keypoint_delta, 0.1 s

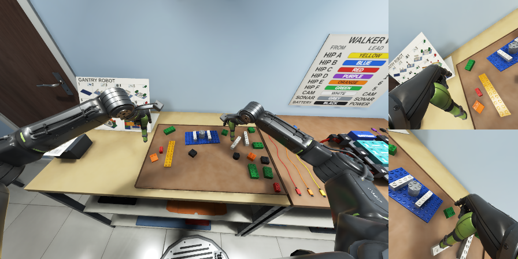R 182 483 501, -2 100 0, -18 0 98, 70, tips 15 -11 123, 15 103 124, 6 44 74, -10 41 63, -22 39 58. L -200 382 408, 0 100 0, 9 0 -100, 71, tips 15 13 123, 15 -103 125, 6 -44 74, -10 -40 66, -21 -39 59. Base. Camera 547, 0 68 73, 100 0 0

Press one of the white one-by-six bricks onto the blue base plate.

R559506497484500501517501495t500499500i500502500m500500500r500500501l501500502 L500500500499500504500500495t500500501i500498499m500500499r500500500l499500499 B500500500
